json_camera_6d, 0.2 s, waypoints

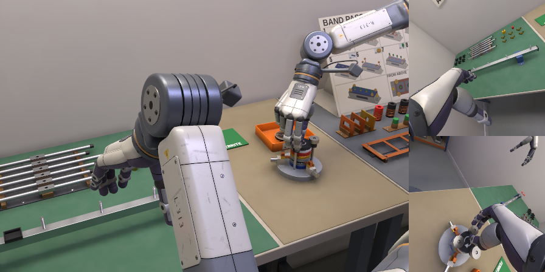R 219 13 1108, 0 86 50, -52 43 -74, 20, tips 16 28 124, 24 64 126, 6 62 125, -10 42 56, -22 42 51. L -89 92 684, 0 86 50, 72 35 -61, 96, tips 15 12 123, 21 -106 124, 4 -106 125, -13 -107 122, -28 -104 102. Base. Camera 665, -1 -86 -50
{"right": {"position": [0.219, 0.013, 1.108], "rotation": [0.853, 0.264, -0.450, -0.521, 0.427, -0.739], "gripper": 0.020, "thumb": [0.016, 0.028, 0.124], "index": [0.024, 0.064, 0.126], "middle": [0.006, 0.062, 0.125], "ring": [-0.010, 0.042, 0.056], "little": [-0.022, 0.042, 0.051]}, "left": {"position": [-0.089, 0.092, 0.684], "rotation": [0.699, -0.363, 0.617, 0.715, 0.349, -0.606], "gripper": 0.096, "thumb": [0.015, 0.012, 0.123], "index": [0.021, -0.106, 0.124], "middle": [0.004, -0.106, 0.125], "ring": [-0.013, -0.107, 0.122], "little": [-0.028, -0.104, 0.102]}, "base": [0.000, 0.000, 0.000]}

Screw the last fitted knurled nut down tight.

{"right": {"position": [0.219, 0.013, 1.107], "rotation": [0.997, 0.032, -0.070, -0.077, 0.500, -0.863], "gripper": 0.028, "thumb": [0.015, 0.024, 0.124], "index": [0.023, 0.067, 0.126], "middle": [0.006, 0.066, 0.125], "ring": [-0.010, 0.041, 0.056], "little": [-0.022, 0.042, 0.051]}, "left": {"position": [-0.089, 0.093, 0.684], "rotation": [0.699, -0.363, 0.616, 0.715, 0.349, -0.606], "gripper": 0.096, "thumb": [0.015, 0.012, 0.123], "index": [0.021, -0.106, 0.124], "middle": [0.004, -0.106, 0.125], "ring": [-0.013, -0.107, 0.122], "little": [-0.028, -0.104, 0.102]}, "base": [0.000, 0.000, 0.000]}
